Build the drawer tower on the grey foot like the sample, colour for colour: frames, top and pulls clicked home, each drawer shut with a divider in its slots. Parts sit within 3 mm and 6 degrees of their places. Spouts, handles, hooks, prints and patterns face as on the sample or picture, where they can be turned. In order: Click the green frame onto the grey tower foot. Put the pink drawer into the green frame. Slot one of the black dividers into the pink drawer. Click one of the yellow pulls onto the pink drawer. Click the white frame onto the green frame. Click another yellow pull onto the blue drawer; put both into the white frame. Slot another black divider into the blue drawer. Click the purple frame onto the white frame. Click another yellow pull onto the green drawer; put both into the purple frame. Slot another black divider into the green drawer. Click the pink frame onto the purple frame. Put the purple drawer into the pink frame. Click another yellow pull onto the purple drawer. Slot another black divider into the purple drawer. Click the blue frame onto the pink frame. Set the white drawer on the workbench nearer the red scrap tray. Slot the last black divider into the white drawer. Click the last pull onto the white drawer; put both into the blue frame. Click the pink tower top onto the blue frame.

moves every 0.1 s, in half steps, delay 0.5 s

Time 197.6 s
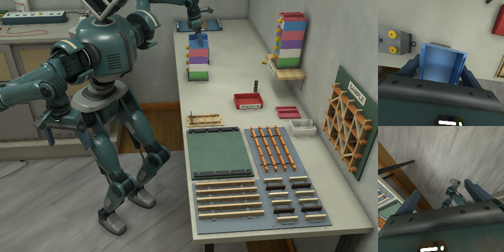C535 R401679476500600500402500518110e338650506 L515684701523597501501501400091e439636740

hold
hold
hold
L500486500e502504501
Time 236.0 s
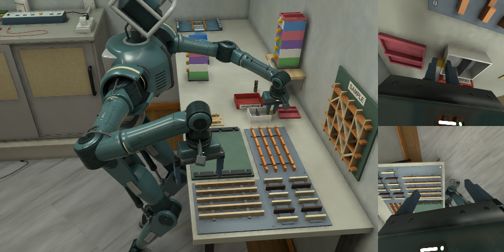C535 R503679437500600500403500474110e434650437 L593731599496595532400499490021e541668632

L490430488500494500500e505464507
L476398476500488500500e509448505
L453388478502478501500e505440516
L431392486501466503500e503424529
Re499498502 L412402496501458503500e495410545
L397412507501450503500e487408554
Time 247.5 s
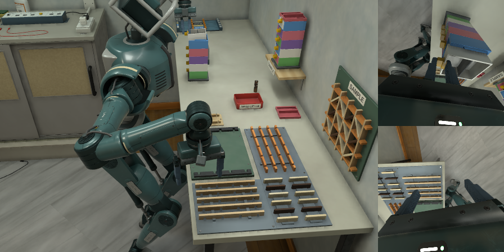C535 R504679437499600500403500474110e434650437 L496673700504594467600496501021e425631690

L503522499500500509500
L500526500
L500524500
L500520500
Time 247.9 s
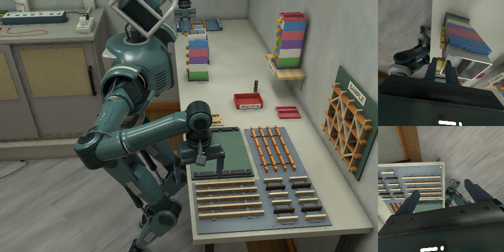C535 R504679437499600500403500474110e434650437 L496674700504595468600496501021e425631689

L503514499
L504508500
L506502501
L506500501
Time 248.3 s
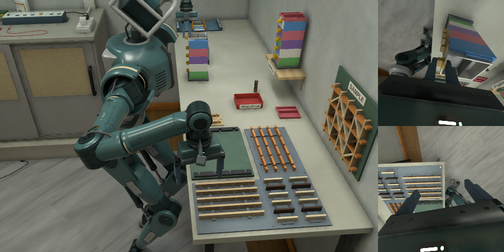C535 R504679437499600500403500474110e434650437 L496679700499595468600501501021e427631690

hold
hold
hold
L500500500500500500512
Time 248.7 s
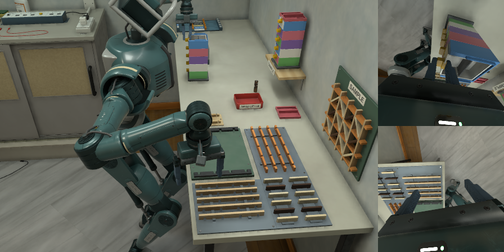C535 R504679437499600500403500474110e434650437 L497681700500595468600501501021e427631691

hold
hold
hold
hold
hold
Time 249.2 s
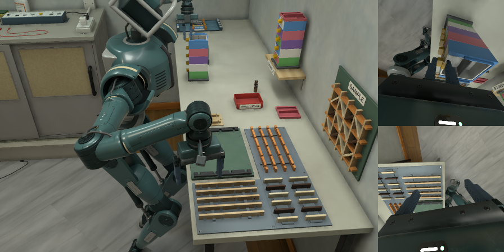C535 R504679437499600500403500474110e434650437 L497681700500595468600501501021e428631691

L500482500
L500464500
L500458500
L503462490500502500500e502498501
L516472440505516498500
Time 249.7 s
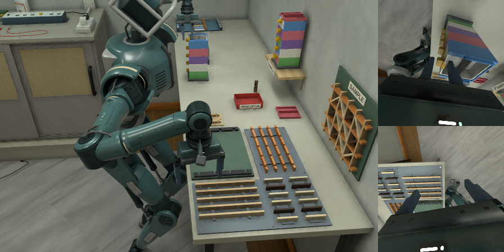C535 R504679437499600500403500474110e434650437 L497681700500595468600501501033e428631691

L534484384512530499500
L547490355514538499500
L549494363513536498500e559498529
L530498412508524497500e552520530
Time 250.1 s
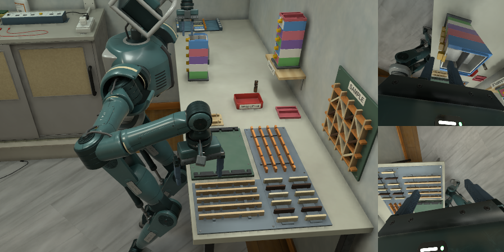C535 R504679437499600500403500474110e434650437 L497675700500595468600501501033e428630691

L511500465e530540525
L503498495498502499500e517546520
Le516546517
L502500501500500500484e515544515
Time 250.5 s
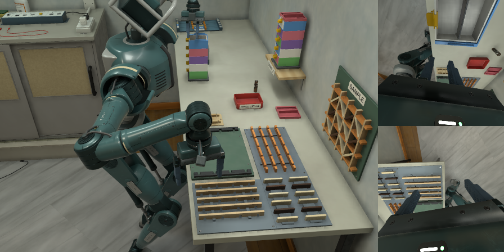C535 R504679436499600500403500474110e434650437 L505671677495597477598501480033e432628692

L518500466504510497500e545524517
L544496412508526497500
L562496383511536497500
L561498392512534495500
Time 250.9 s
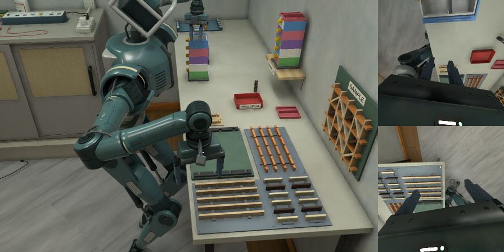C535 R504679437500600500403500474110e434650437 L507671670494598480596500473033e440634698

L557498405510530494500
L555498421507528495500e673560471
Re497496501 L554498436505524494500e631528462
Re498500499 L551496446505522494500e592498463
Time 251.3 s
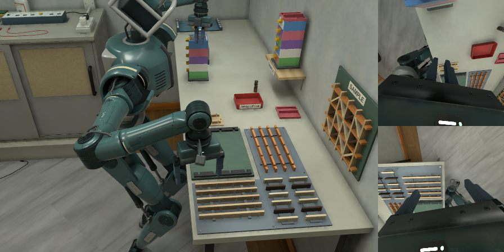C535 R504679437499600500403500474110e434650437 L515670655493599486591500459017e461641703

Re500504500 L554496449507522495500e582486460
L574498437508528493500e592482445
L595500428508534489500e597478431
L611502427509538487500e592480424
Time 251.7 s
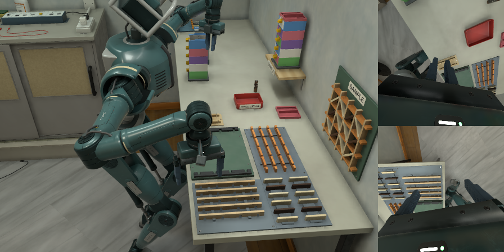C535 R504679437499600500403500474110e434649437 L527670639495600493581500442017e495651698

L619506434508538489500e574470428
L623512443507538488500e560478432
L626516449506536485500e552490435
L628526459506536485500e547504437
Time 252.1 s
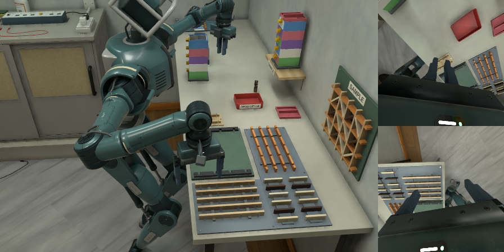C535 R504679437499600500403500474110e434650437 L542670626499600500568500427017e514648687

L629532466505536487500e542510438
L629542473502534488500e534512443
L627552479502532488500e528516447
L620564486502528488500
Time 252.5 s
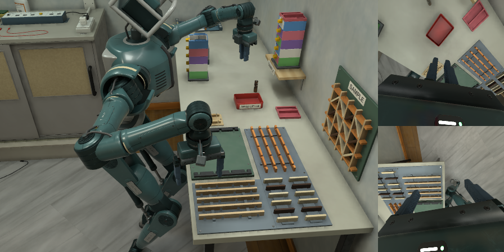C535 R504679437499600500403500474110e434650437 L563671615507600504549500413017e525643675

L614578490500526487500
L600594494499524488500
L585604497500520491500
L564614500499514493500
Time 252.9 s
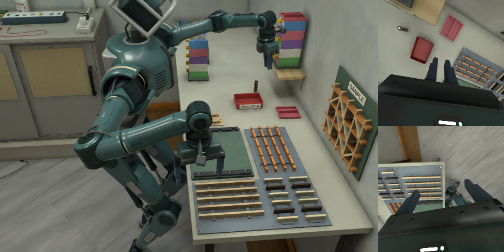C535 R504679437499600500403500474110e434650437 L593680607517598504524500403017e536645659

L542614502498508495500e504550475
L521594502499504497500e502538483
L510562503
L502534501
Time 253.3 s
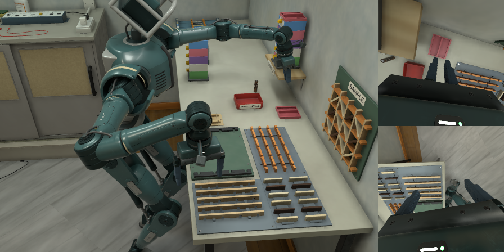C535 R504679437500600500403500474110e434650437 L613698605524597502507500400017e540652648

L499516502
hold
L500504500
hold
